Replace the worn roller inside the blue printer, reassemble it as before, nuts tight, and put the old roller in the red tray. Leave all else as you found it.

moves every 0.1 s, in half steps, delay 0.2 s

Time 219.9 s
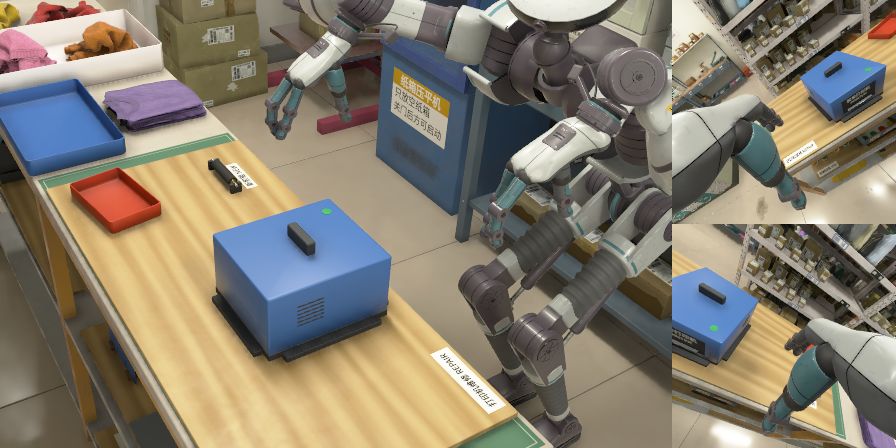C535 R496683600500600500412500453119t521486652i530630654m506630655e492660721 L580672506500600500589500546119t521514652i530370654m506370654e694681485

hold
R501500502
R504500502 L503500500 B502499501
R508500504 L507500503 B504498502
R509500506500502500500 L507500503500502500500 B506497503
R513500508 L508500504 B507496503
R517500510 L509500506 B509495504
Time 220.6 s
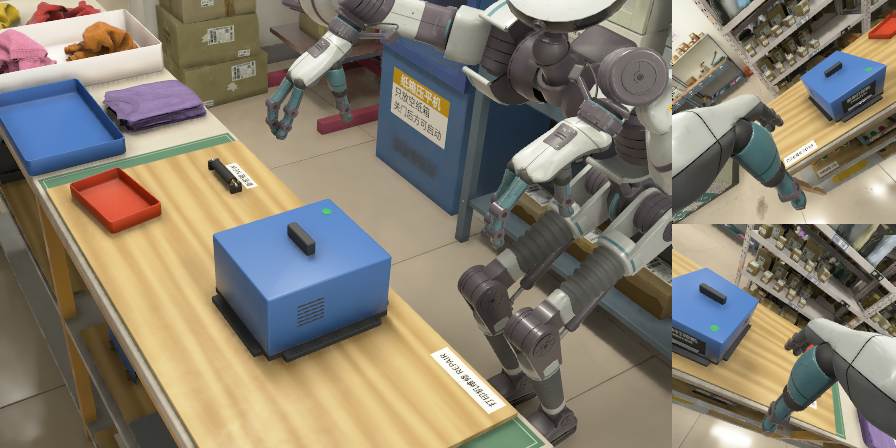C535 R497683600500600499412499453119t521486652i530630654m506630655e491660721 L581672506500600500588500547119t521514652i530370654m506370654e694681486

R519500513500502500500 L512500506500502500500 B511495505
R519500513 L513500505 B512494506
R521500512502502499500 L516502506500502500500 B513494506
R525500515502502499500 L516500509500504500500 B513493507
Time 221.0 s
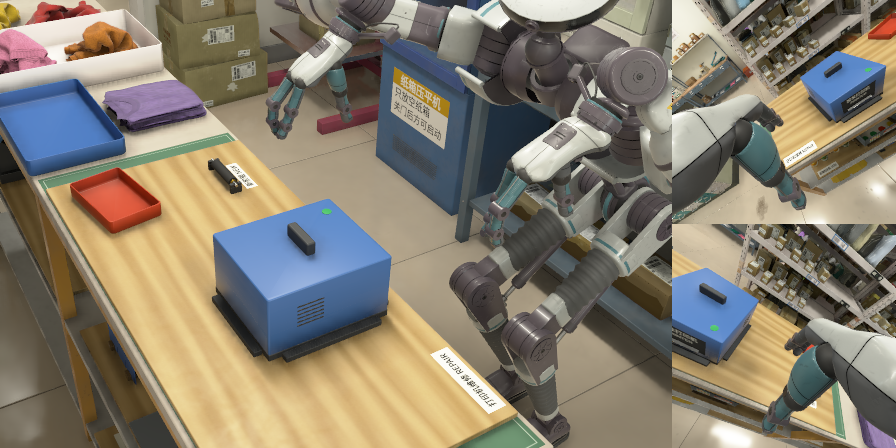C535 R497683600500600499412499453119t521486652i530630654m506630655e487660719 L581672506500600500588500547119t521514652i530370654m506370654e696679488

R527500515500504500500 L517498508 B514493507
R527500515 L517498508500502500500 B514493507
R527500515500502500500e504486507 L517500508500502500500 B514493507
R524502515502502499500e504486507 L516502506500504500500 B514493507
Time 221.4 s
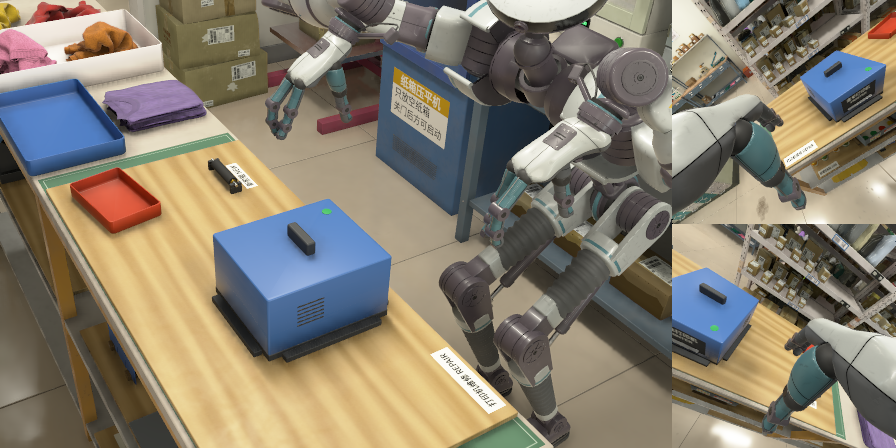C535 R497683600500600499412499453119t521486652i530630654m506630655e479659717 L581672506500600500589500546119t521514652i530370654m506370654e699676491

R527500516502504499500e501492504 L517500508 B514493506
R523500514 L516500506 B513493506
R522498512500502500500 L515498505502502499500 B512494506
R519500512500502500500 L514500508 B511494505
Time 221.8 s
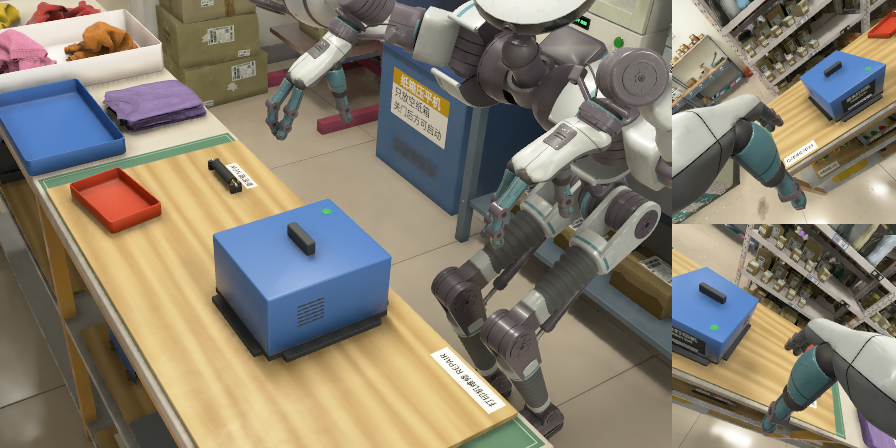C535 R497683600500600500412500453119t521486652i530630654m506630655e472657714 L581672506500600500589500546119t521514652i530370654m506370654e702673496

R518500510 L512500504501502502500 B510495504
R515500509 L509500504 B508496504
R511500507 L509500504500502500500 B506497503
R509500504500502500500 B504498502
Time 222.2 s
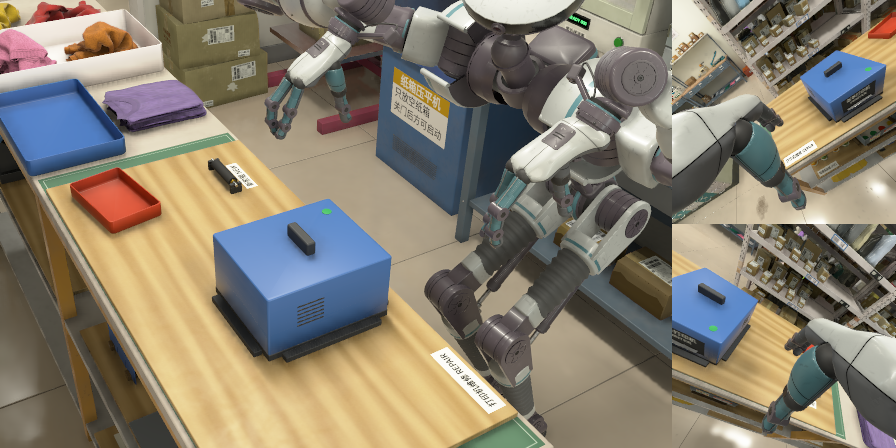C535 R496683600500600499412499453119t521486652i530630654m506630655e466656711 L580672506500600500589500547119t521514652i530370654m506370654e705669500

L503500501
R503500501 L503500501
hold
hold
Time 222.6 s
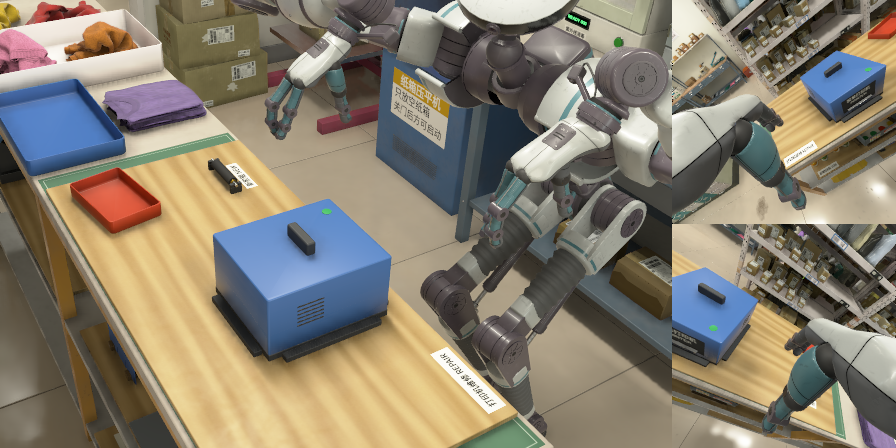C535 R496683600500600499412499453119t521486652i530630654m506630655e464656710 L580672506500600500589499546119t521514652i530370654m506370654e706668502

hold
hold
E494500
E474500
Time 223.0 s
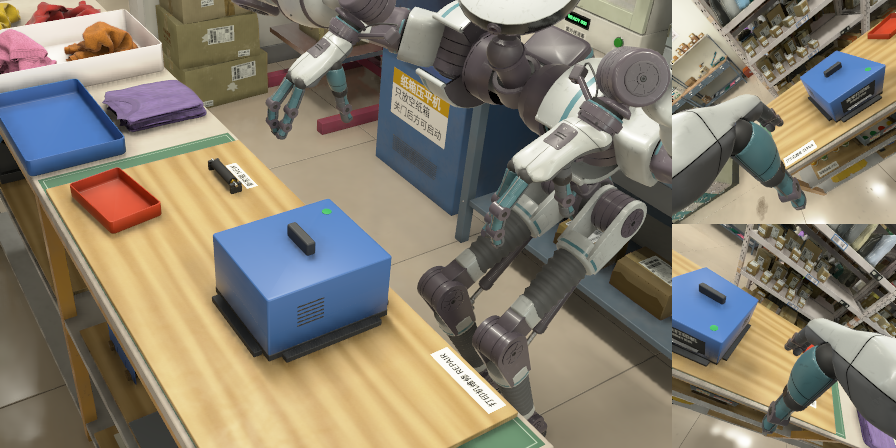C535 R497683600500600499412499453119t521486652i530630654m506630655e464656710 L581672506500600500589500546119t521514652i530370654m506370654e706668502

E447500
E427500
E427500
E449500
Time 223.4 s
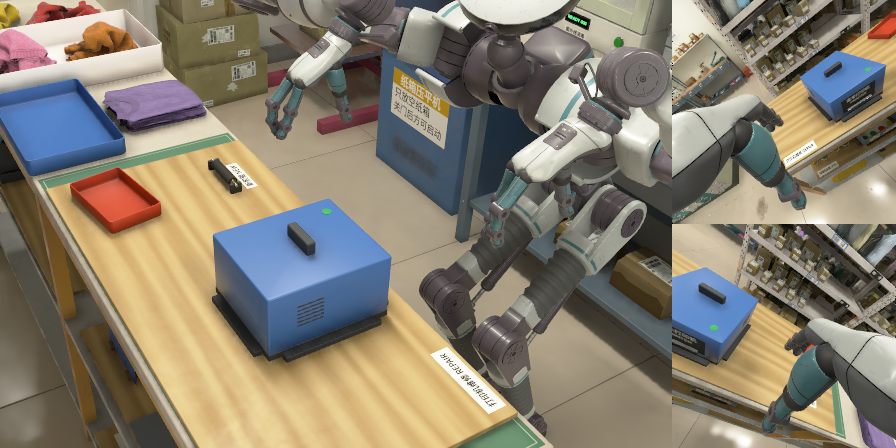C535 R497683600500600499412499453119t521486652i530630654m506630655e464656710 L581672506500600500589500546119t521514652i530370654m506370654e706668502

hold
hold
hold
hold
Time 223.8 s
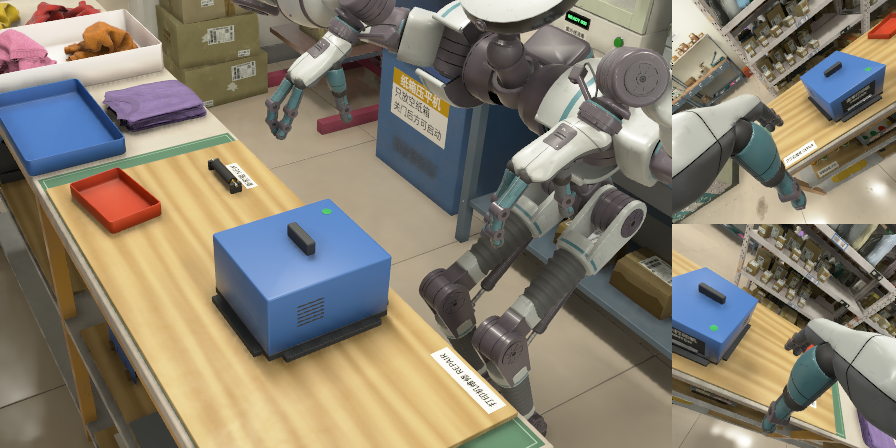C535 R497683600500600499412499453119t521486652i530630654m506630655e464656710 L581672506500600500589499546119t521514652i530370654m506370654e706668502

hold
hold
L482502506t500499500i500501500m500502500
L461504510t500495501i500505501m500505500
L443506514500498500500t500492501i500508501m500508500
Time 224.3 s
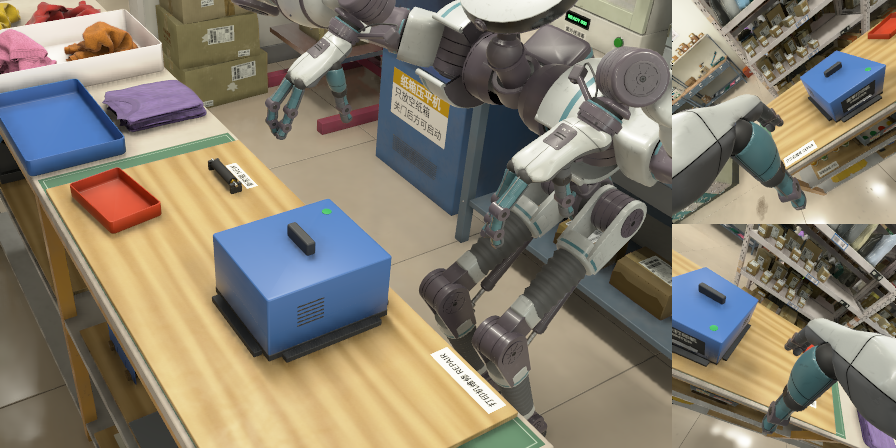C535 R497683600500600499412499453119t521486652i530630654m506630655e464656710 L581672506500600500589500547119t521514652i530370654m506370654e706668502

L432508518t500490501i500510501m500510500e377558430
L424508521500498500500t500490500i500510500m500511500e374544440
L413506525498498499500t500489500i500510500m500511500e360530447
L402506530498496499500t500489500i500510500m500511500
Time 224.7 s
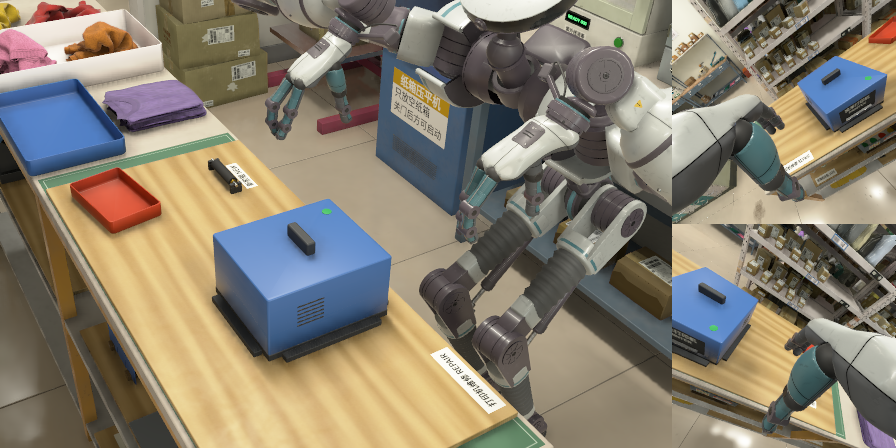C535 R496683600499600499412499453119t521486652i530630654m506630655e464656710 L568674509500600501588500547103t522504653i530381655m506380654e687679490

L395508532t500489500i500510500m500511500
L394510530500498500500t500489500i500511500m500511500e369504478
L397508530500498500500t500489500i500511500m500511500e388488487
L399506530499496502500t500489500i500511500m500511500e400476494
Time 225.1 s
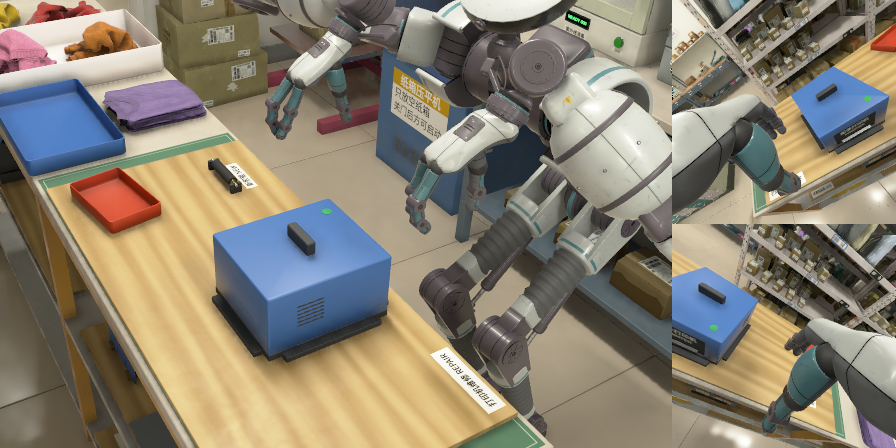C535 R496683600499600500412499453119t521486652i530630654m506630655e464656710 L547675516501600501587499549077t522491653i530394655m506393654e656685480

L399508530t500490500i500511500m500511500e406476499
L398512529499498502500t500491500i500507500m500511500e402486504
L398518529t500492500i500506500m500505500e414486505
L399524527500498503500t500498500i500504500m500504500e420482510
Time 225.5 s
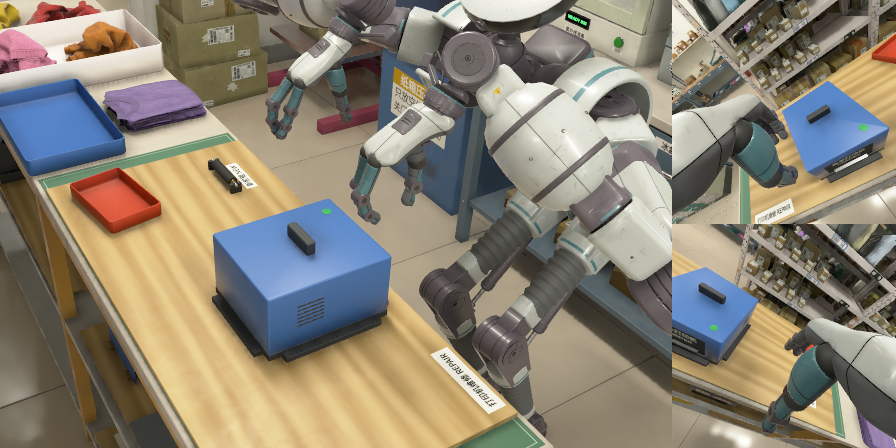C535 R497683600499600499412499453119t521486652i530630654m506630655e464656710 L528676521501600500586499551053t522479653i530406655m506406654e632681479

L406528525t500498500e423496513
L414530524t500496499i500505499m500503499e426504515
L435526517t500501500i500501500m500501500
L457520509499500502500t500499500i500499500m500499500
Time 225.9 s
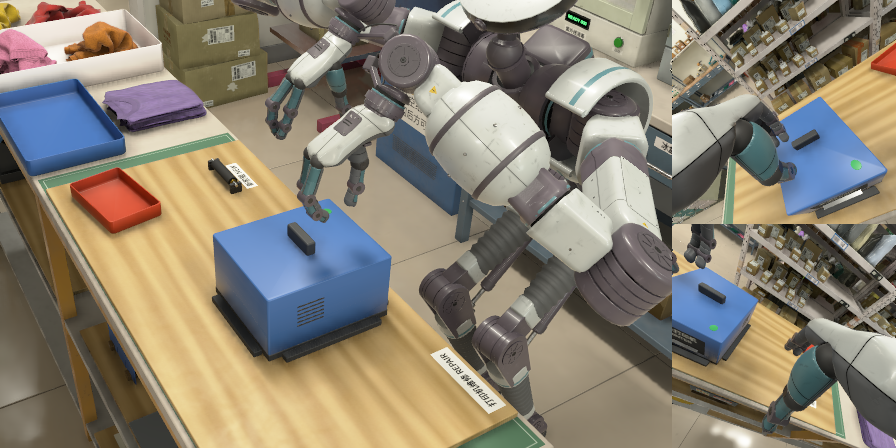C535 R497683600499600499412499453119t521486652i530630654m506630655e464656710 L504682528501600501585499552040t522473653i530412655m506413654e613678481

L482510503i500498500m500499500
hold
hold
hold
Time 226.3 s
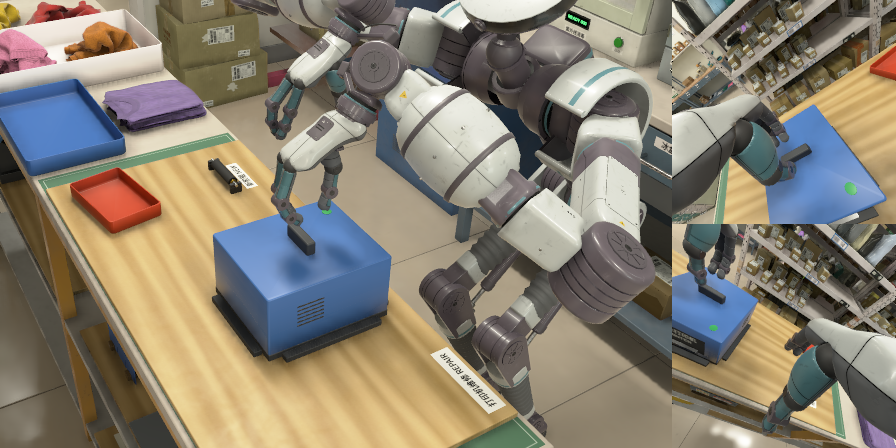C535 R496683600500600499412499453119t521486652i530630654m506630655e464656710 L496685530501600500585499552039t522472653i530413655m506413654e604679483

L490522500
L483542502
L484552500499502502500
L493546499
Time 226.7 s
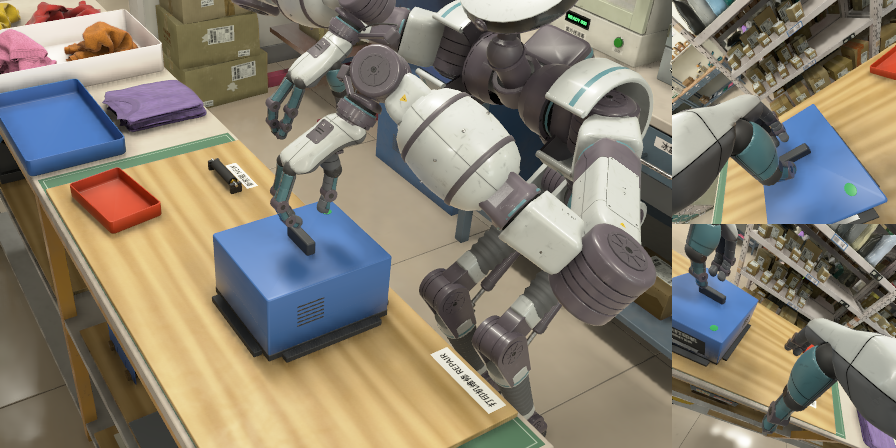C535 R497683600500600499412499453119t521486652i530630654m506630655e464656710 L496687530500600500585500552039t522472653i530413654m506413654e604680483

L498528499
hold
L502500501
hold
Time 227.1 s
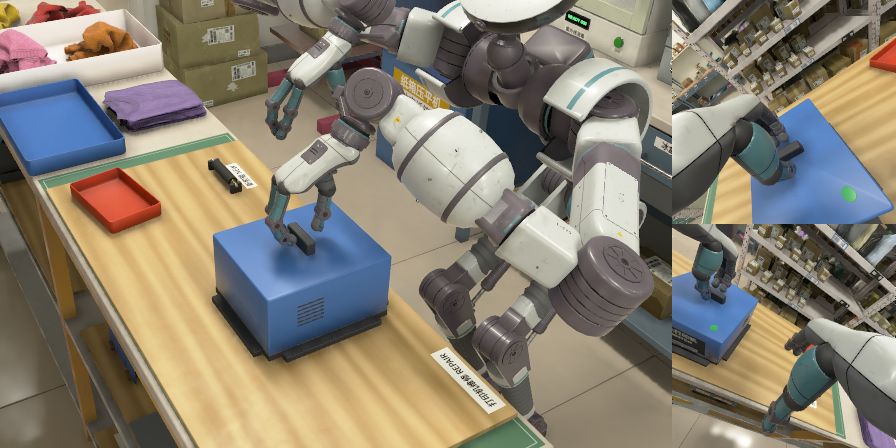C535 R497683600500600499412499453119t521486652i530630654m506630655e464656710 L494696530500600500586501552039t522472653i530413654m506413654e605685483

L500502500
L498506499
L500510500
L500510500
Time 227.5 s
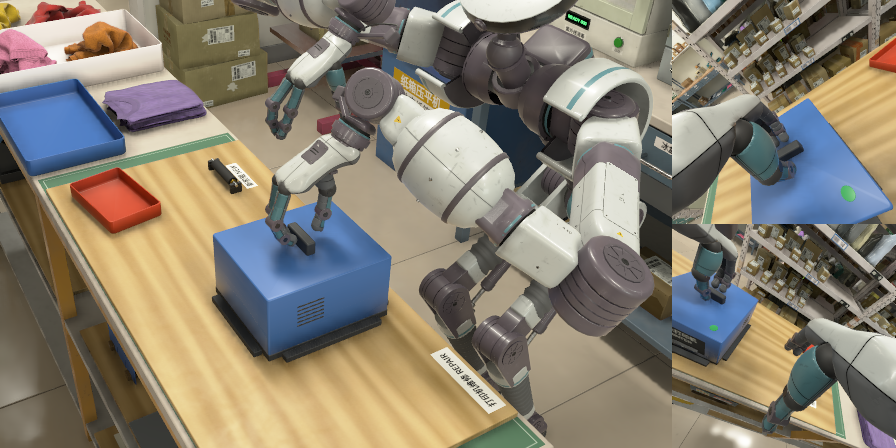C535 R497683600500600499412499453119t521486652i530630654m506630655e464656710 L494696531500600500586501552039t522472653i530413654m506413654e605685483

L500510500
L500512500
L500512500
L500512500
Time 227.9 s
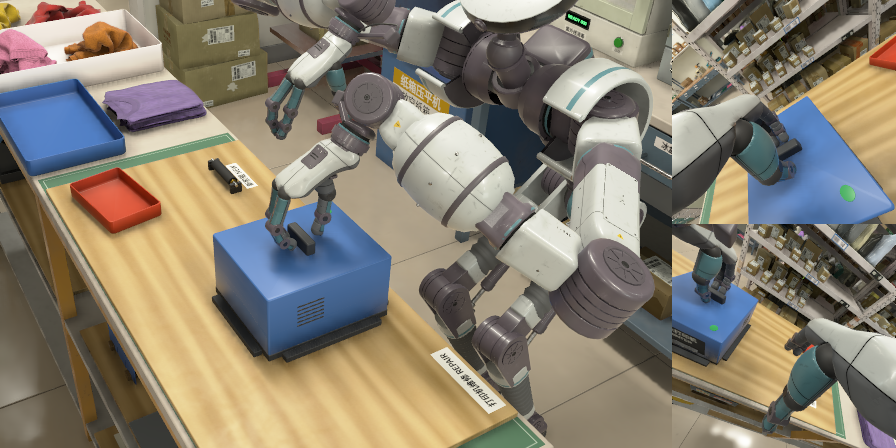C535 R497683600500600499412499453119t521486652i530630654m506630655e464656710 L494698531500600500586501552039t522472653i530413654m506413654e605687483

L500512500
L500500500
hold
hold
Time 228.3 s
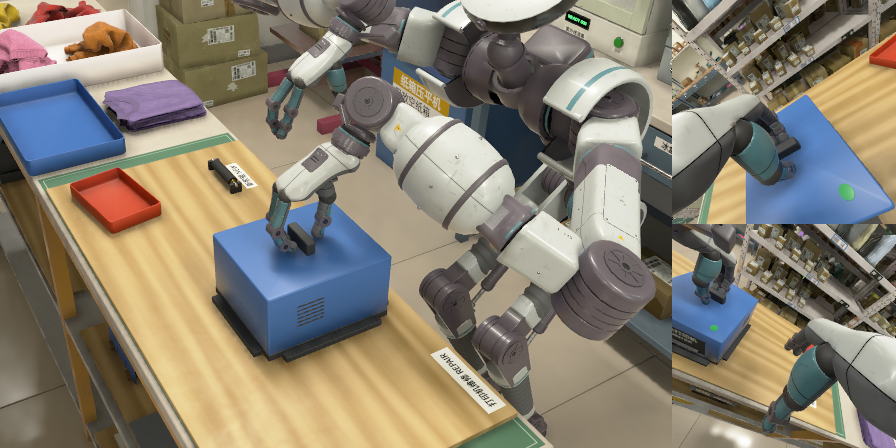C535 R497683600500600499412499453119t521486652i530630654m506630655e464656710 L494699531500600500586500552038t522471653i530413654m506413654e606687483

hold
hold
hold
L500498500t500498500i500502500m500502500
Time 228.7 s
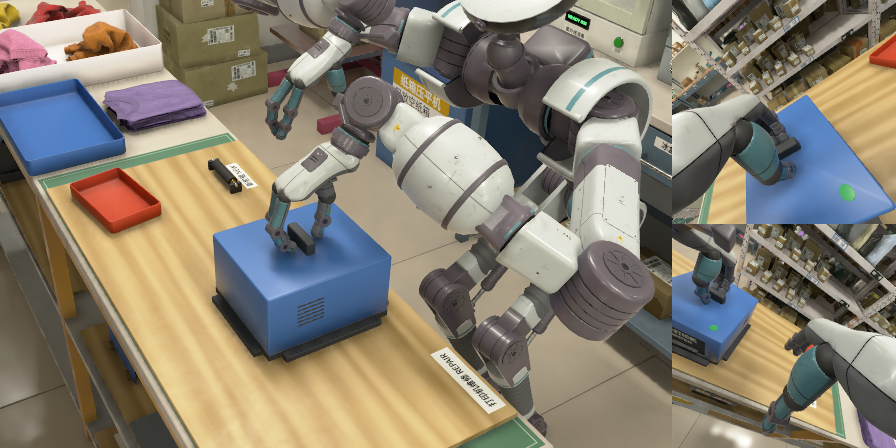C535 R497683600500600499412499453119t521486652i530630654m506630655e464656710 L494699531500600500586500552038t522471653i530413654m506413654e606687483

Lt500495500i500504500m500504500
Li500504500
Lt500496500i500504500m500504500
Lt499497500i500504500m500504500
Lt499497500i500504500m500504500
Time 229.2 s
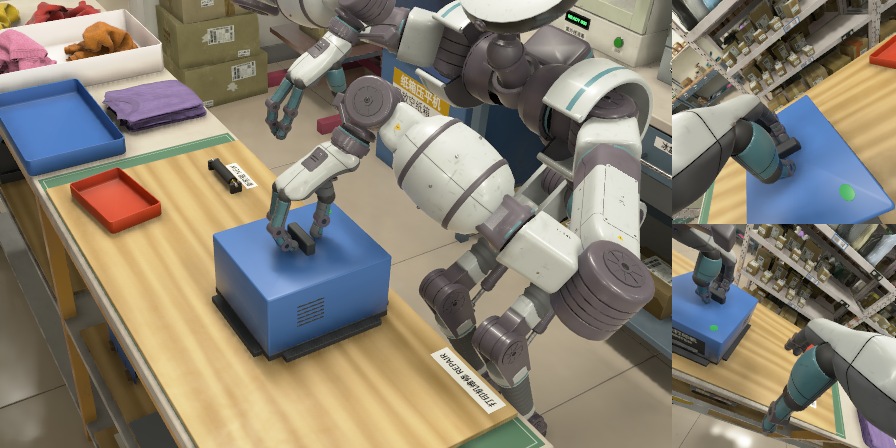C535 R497683600500600499412499453119t521486652i530630654m506630655e464656710 L494699531500600500586501552031t522468653i530416654m506416654e606687483

Lt500497500i500504500m500504500
Lt500497500i500505500m500504500
Lt500496500i500499500m500499500
hold
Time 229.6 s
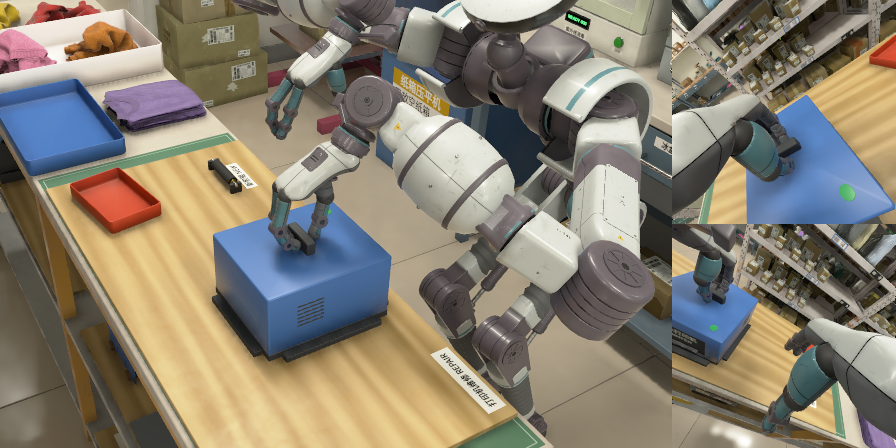C535 R497683600500600499412499453119t521486652i530630654m506630655e464656710 L494699530500600500586501552023t521464653i530420655m506420654e606687483

Lt500496500
Lt500496500
hold
Lt500496500
